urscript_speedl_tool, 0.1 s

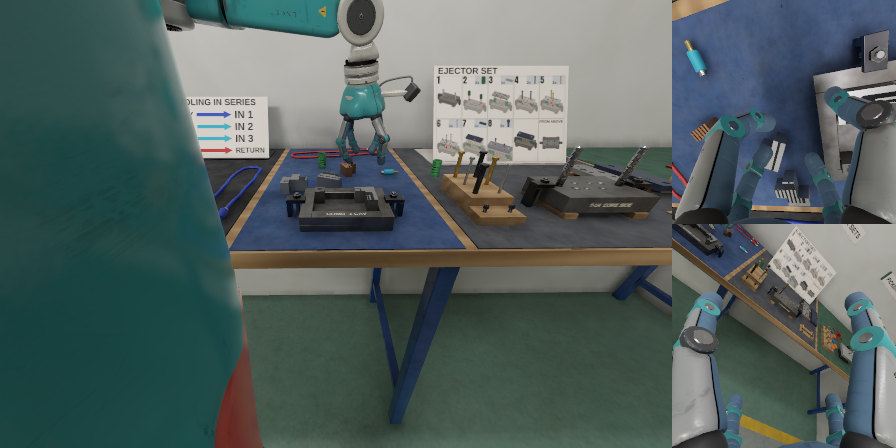R 413 -100 -197, 3 33 94, 100 5 -5, 126, tips 0 -73 123, 72 0 123, 0 72 123, -72 0 123. L 59 129 497, 11 98 15, 55 6 -83, 64, tips 0 53 123, 20 0 123, 0 -25 123, -39 0 123. Base. Head 58 32. Camera 229, 0 53 85, 100 0 0

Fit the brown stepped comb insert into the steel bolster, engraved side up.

speedl(in_tool([0.000, 0.000, 0.000, 0.00, 0.00, 0.00]), a=5) # right
rq_move(0) # right
set_thumb([0.000, 0.000, 0.000]) # right
set_index([0.000, 0.000, 0.000]) # right
set_middle([0.000, 0.000, 0.000]) # right
set_ring([0.000, 0.000, 0.000]) # right
speedl(in_tool([0.077, -0.101, 0.010, 0.09, 0.17, -1.45]), a=5) # left
rq_move(125) # left
set_thumb([0.000, 0.000, 0.000]) # left
set_index([0.000, 0.000, 0.000]) # left
set_middle([0.000, 0.000, 0.000]) # left
set_ring([0.000, 0.000, 0.000]) # left
set_base([0.000, 0.000, 0.00])
set_head([0.00, 0.00])
